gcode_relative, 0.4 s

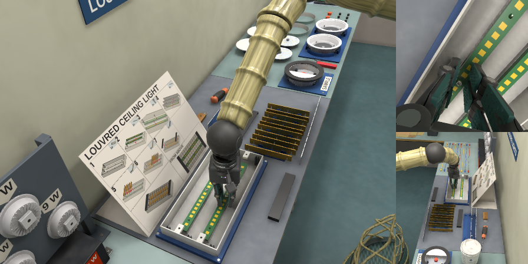R 699 180 38, 1 0 -100, 98 20 1, 17. Camera 515 742 812, 31 -69 -66, -94 -34 -8

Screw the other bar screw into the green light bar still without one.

G91 G1 X-8.5 Y-6.5 Z-0.4 A-0.2 B0.6 C45.6 S17.4
